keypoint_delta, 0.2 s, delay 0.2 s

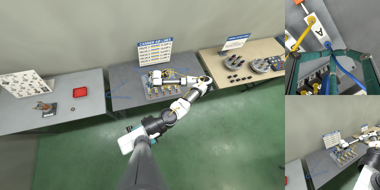R 69 1025 527, -19 96 18, -65 -27 71, 3, tips 0 -10 199, 6 4 200, -5 4 199. Base. Head -28 69. Camera 1139, 0 93 36, 100 0 0

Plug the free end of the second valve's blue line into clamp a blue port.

R500515499501501497495498503t500513495i483490492m515489493 B500500500
